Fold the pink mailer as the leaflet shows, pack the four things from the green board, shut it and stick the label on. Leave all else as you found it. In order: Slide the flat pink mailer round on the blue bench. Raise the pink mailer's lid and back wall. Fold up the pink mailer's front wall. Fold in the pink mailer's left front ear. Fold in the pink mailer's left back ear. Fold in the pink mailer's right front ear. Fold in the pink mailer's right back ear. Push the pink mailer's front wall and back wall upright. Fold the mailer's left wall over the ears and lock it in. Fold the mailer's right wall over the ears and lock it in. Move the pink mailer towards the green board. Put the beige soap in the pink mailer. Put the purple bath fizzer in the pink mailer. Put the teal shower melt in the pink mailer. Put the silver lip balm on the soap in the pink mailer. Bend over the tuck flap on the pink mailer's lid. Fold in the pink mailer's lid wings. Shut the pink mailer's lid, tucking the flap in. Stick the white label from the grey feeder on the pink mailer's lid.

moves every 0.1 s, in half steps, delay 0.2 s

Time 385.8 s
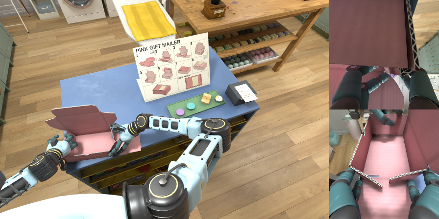C556 R443703338425565485480499598112t518433630i519583620m481561633r481441633e544633314 L392694338488561578402505481017t519527633i519494625m481503625r481544632e342658243

Rt500509503i500489506m500493502r500505501 Lt500482498i500514491m500497499
Rt500511503i500485507m500488503r500510502 Lt499482496
Rt501508503i500489506m500492503r500505502 Lt499480495m500503498
Rt501505502i500492504m500494502r500502501 Lm500508498
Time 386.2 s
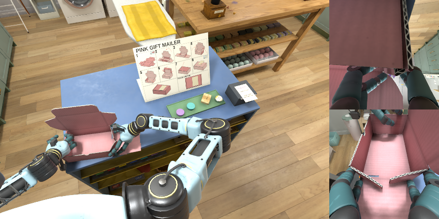C556 R443703338426565485480499598112t518434630i519583621m481562632r481442633e544633313 L391695337487561578402505481006t519516633i519494625m481498625r481544632e342658243

Rt501504502i500494504m500496501r500499500
Rt500503501m500498500r500498499 Li500515490m500508499
Ri500495503m500499500r500497499
Rt500503501m500501500r500496499
Rr500495499
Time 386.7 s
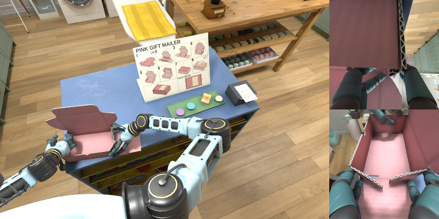C556 R443703338426565486480499598112t518433630i519583620m481562633r481441634e544633313 L391695338487561578402504481004t518514634i519494625m481497627r481544632e342658243

Ri500495503m500502499
Rt500502501r500495498
hold
Rm500503499
Rt500506502i500493504m500498501r500499500 Lt501483491i500513493m500500501
Ri500492505m500496502r500501501 Lt501481490i500514492
Ri500493504m500497501 Li500514491m500501501
Rt501504502i500494504m500498501r500499500
Rm500499501r500497499 Li500515490m500503500
Rt500503501i500495503m500501500r500496498
Rt500504501i500494504m500498501r500498499 Lm500504499
Rm500499500
hold
Rr500497499
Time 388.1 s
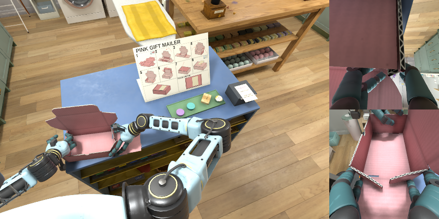C556 R443703338426565486480499598112t518433630i519583621m481562633r481441633e545633313 L391695338487560579402504481004t519513633i519493626m481496628r481544632e342658243

Rt500503501i500494503m500501500r500496499
Ri500495503
Rm500502499r500495498
Rt500502501
hold
Rm500503499 L499500498502500499500
Rt501503501m500502500r500496499 L494500496513500500500
Rt501507503i500491505m500496502r500502501 L493500492520500502500
Rt501510503i500488507m500491503r500507502 L493500492517498501500
Rt500507502i500491505m500494501r500503501 L494498494511498501500
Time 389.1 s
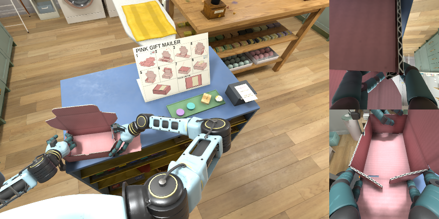C556 R443703338425565486480499598112t518433630i519583620m481562633r481441633e545633313 L391695337487556582402504481004t519512632i519492626m481496629r481544632e342658241

Rt500505502i500493504m500496501r500501500
Rt500503502i500494504m500498501r500498500
Ri500494503m500499500r500497499
Rt500503501i500495503m500501500r500496499
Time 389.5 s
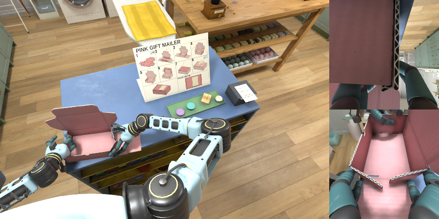C556 R443703338425565485480499598112t518433630i519583621m481562633r481441633e544633313 L391694337486552584402505481004t519511632i519491626m481495630r481544632e342658239

Rr500495499 L496502499
Rt500503501m500502500 L496506501
L494512502
Rt500505502i500493504m500498501r500500499 L495516504m500503498
Rt500507502i500491505m500495501r500503500 L493520504m500505496
Rt500506502i500492505r500502500 L494524506
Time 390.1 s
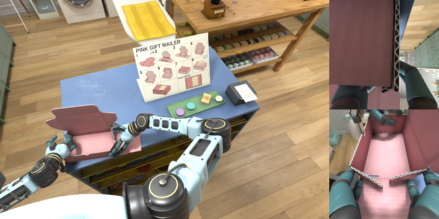C556 R443703338426565485480499598112t518433630i519583620m481562633r481441634e544633314 L391695337487552584402505481003t519511632i519491626m481495630r481544632e342658239

Rt500504501i500493504m500496501r500499500 L494526506m500508495
Ri500494504m500498501r500497500 L494526506m500510494
Rt500502501m500499500r500496499 Lm500513494
Ri500494504r500495499
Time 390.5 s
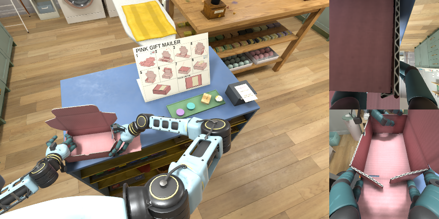C556 R443703337426565485480499598112t518434631i519583620m481562633r481442634e544633314 L390695337486551585402505481003t518510631i519491625m481494628r481544632e342659239

Rm500501500
Ri500494503m500501500r500494498
Rt500502501
Ri500495503m500502499 Lt500507499i500499500m500504500
Rr500493498 Lt500512498i500499500m500506500
Lt500511497i500500501m500507500
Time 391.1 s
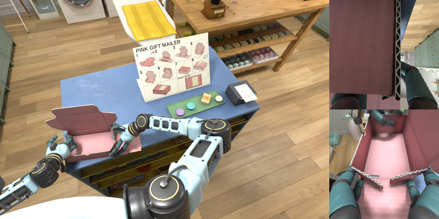C556 R443703337426565485480499598112t518434631i519583620m481562633r481442634e544633314 L391695337486551585402505481003t518511631i519492625m481495628r481544632e342659239

Lt500514498i500501500
Lt500504501i500501500
Lt500499502m500510498
Lt500495502m500511496
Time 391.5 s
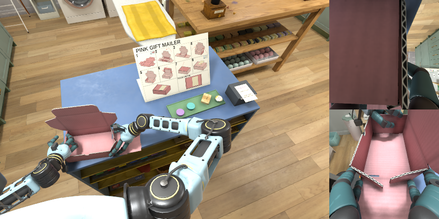C556 R443703338425565485480500598112t518433631i519583620m481562632r481441634e544633314 L391696337487551585402505482018t518525629i519492625m481494629r481544632e343659239

Lm500513494
Lm500514493
Lm500514492
Lm500514492
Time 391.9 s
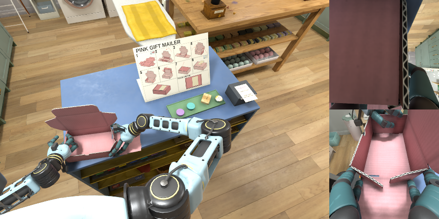C556 R443703338425565485480500598112t518433631i519583620m481562632r481441634e544633314 L391696337487551585402505482014t518522631i519492625m481495629r481544632e343659239

Lm500514492
hold
Lm500513493
Lm500512495
Lm500511496
L487514500m500509498
L492508501m500509498
L496504499496498499500m500508499
L498500501494498500500m500509498
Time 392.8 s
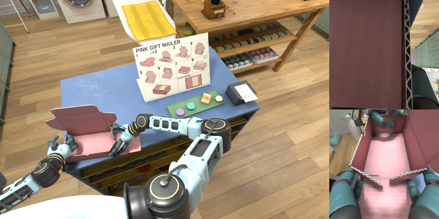C556 R443703338425565485480500598112t518433631i519583620m481563632r481441634e544633314 L391696337487551585402505482014t518522631i519492625m481496628r481544632e343659239

L498496501491498499500m500510497
L497492499487498498500m500510496
L495490497484498497500m500509494
L492490496482500497500m500505495
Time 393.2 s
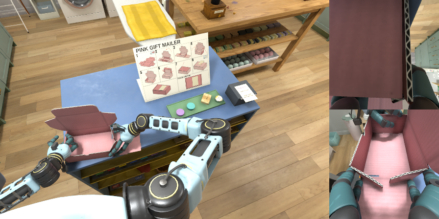C556 R443703338426565485480500598112t518433631i519583621m481562632r481441634e544633314 L392695337487553584402505481014t518522631i519492625m481498629r481544632e343659240

L490492495m500501497
L492494496491500499500m500498498
Lm500496499
Lm500495500
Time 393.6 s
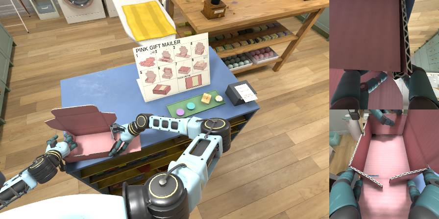C556 R443703338426565485480499598112t518433631i519583621m481562632r481441634e544633314 L391694337488560579402505481017t518522631i519489626m481499627r481544632e342658242

Lm500497501
Li500504498m500500502
hold
L495502497504500494500m500502501
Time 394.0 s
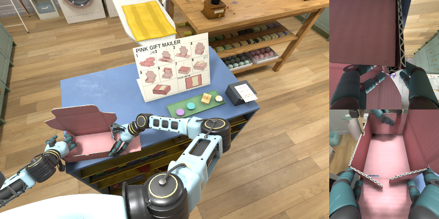C556 R443703338426565485480499598112t518433631i519583621m481562632r481441634e544633314 L391694337488561578402505481018t518522631i519487627m481495627r481544632e342658242

L494506496514500485500
L494506494517500482500
Lm500502499
Lm500503499
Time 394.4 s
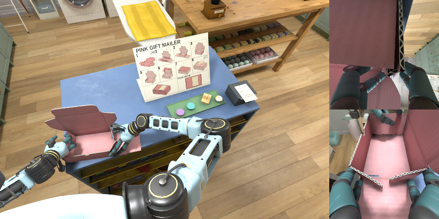C556 R443703338426565485480499598112t518433631i519583621m481562632r481441634e544633314 L391694336490559580402510481018t518522631i519487627m481496628r481544632e341657240

L497502497503500497500m500504498
Lm500506498
Lm500506498
Lm500507497
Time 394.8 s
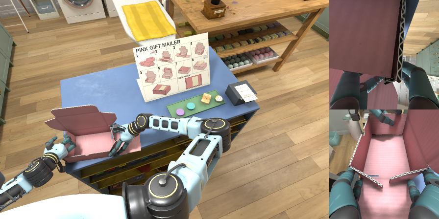C556 R443703338426565485480499598112t518433631i519583621m481562632r481441634e544633314 L390694336493555583403515482018t518522631i519487627m481496628r481544632e340657237

Lt500495500i500506501m500505498
Lt500482498m500502499
Lt500482497i500513495m500502498
Lt501481495i500514492
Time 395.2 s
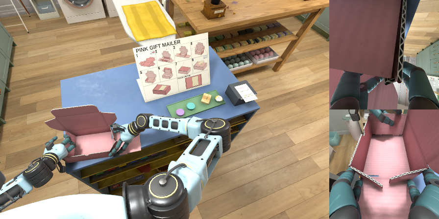C556 R443703338426565485479499598112t518433631i519583621m481562632r481441634e544633314 L391694336493555583403516482016t518519631i519487628m481497628r481544632e340657237

Lt501479492i500514492m500505496
Lm500509495
Lm500513493
Lt501483493i500513493m500515493
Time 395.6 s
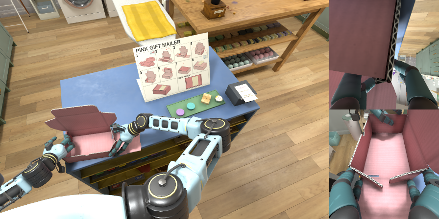C556 R443703338426565485480499598112t518433630i519583621m481562632r481441634e544633314 L390695336493555583403515482004t518510631i519490627m481492629r481544632e340657237

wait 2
L498498501494498502500
L494498500491498505500
L492498501
hold
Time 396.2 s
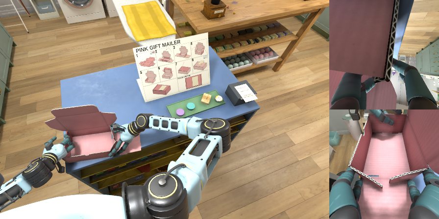C556 R443703338426565485480499598112t518433630i519583621m481562632r481441634e544633314 L390694336492556583403514482004t519510632i519490627m481492629r481544632e340657237

Lm500507498
Lm500512496
hold
Li500516492m500513495
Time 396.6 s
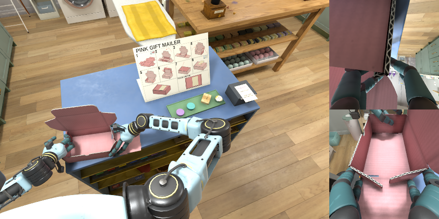C556 R443703338426565485480499598112t518433630i519583621m481562632r481441634e544633314 L389694336491557581402511481004t519508631i519488628m481491630r481544632e340656238

Lm500515493
L496502501
L495508504
L495512504
L495516504
L496520506
L496524508
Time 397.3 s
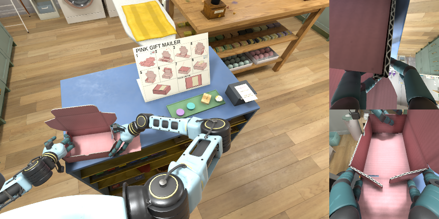C556 R443703338426565485480500598112t518433631i519583621m481563632r481441634e544633314 L389695336491557582402511482004t519508631i519488628m481491630r481544632e340656238

L496528508m500511496
L497532509m500513494
Lm500514494
Lm500514493
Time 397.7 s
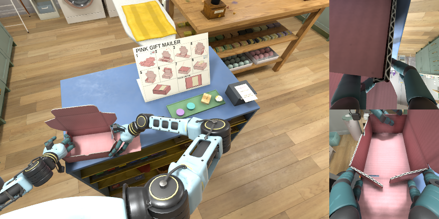C556 R443703337426565485480500598112t518433631i519583621m481563632r481441634e544633314 L389695336491556582402511482004t519508631i519488627m481491630r481544632e340657238

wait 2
L494524506496506499500
L491518505497514499500
L490514503500520500500
L489510504503522501500
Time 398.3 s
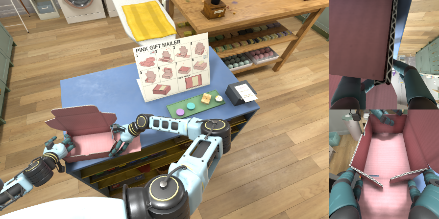C556 R443703337426565485480500598112t518433631i519583620m481563632r481441634e544633314 L389695336492556582402511483004t518508631i519489627m481491629r481544632e339656238

L488506502504524505500
L486502502506524504500
L486500502506524506500m500507499
L486498502506522506500i500519491m500509498
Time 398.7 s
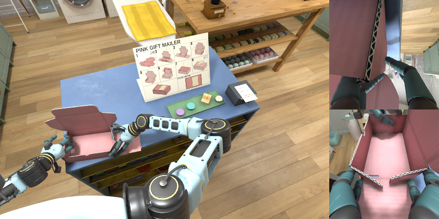C556 R443703337426565485480500598112t518433631i519583621m481563632r481441634e544633314 L389695336501555583401511494004t519507631i519487628m481492629r481544632e336653236

L486498502504516507500t500489495
Lm500511496
Lm500513494
L492500501m500515492
